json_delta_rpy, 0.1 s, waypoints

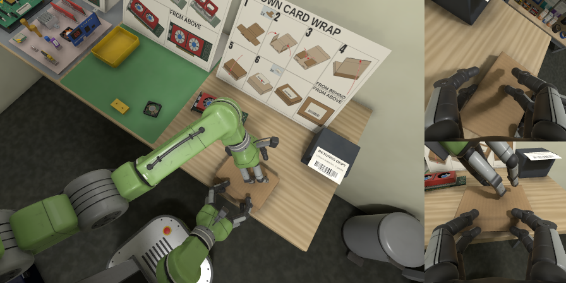R 431 14 38, 86 16 -49, 18 -98 0, 56, tips 18 -36 147, 18 36 147, -18 35 146, -18 -36 146. L 538 23 53, 21 -50 -84, -72 -66 21, 56, tips 18 36 147, 18 -36 147, -18 -42 147, -18 25 145. Base. Camera 318 0 717, 24 25 -94, 76 -65 2

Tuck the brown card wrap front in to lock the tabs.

{"right": {"position": {"x": -3.9, "y": -0.6, "z": -0.3}, "rotation": {"roll": -0.1, "pitch": -0.5, "yaw": -0.4}, "grip": 0.45, "index": {"index_x": 0.0, "index_y": 1.0, "index_z": 0.3}, "middle": {"middle_x": 0.0, "middle_y": 4.0, "middle_z": 2.0}, "ring": {"ring_x": 0.0, "ring_y": -1.3, "ring_z": 1.7}}, "left": {"position": {"x": -1.4, "y": -0.4, "z": -9.0}, "rotation": {"roll": 0.3, "pitch": 0.9, "yaw": 0.7}, "grip": 0.45, "thumb": {"thumb_x": 0.0, "thumb_y": 0.4, "thumb_z": 0.0}, "index": {"index_x": 0.0, "index_y": -0.3, "index_z": 0.0}, "middle": {"middle_x": 0.0, "middle_y": 31.0, "middle_z": -7.0}, "ring": {"ring_x": 0.0, "ring_y": 14.0, "ring_z": 3.0}}, "base": {"forward": -0.4, "left": -0.2, "turn_left": 0.0}}
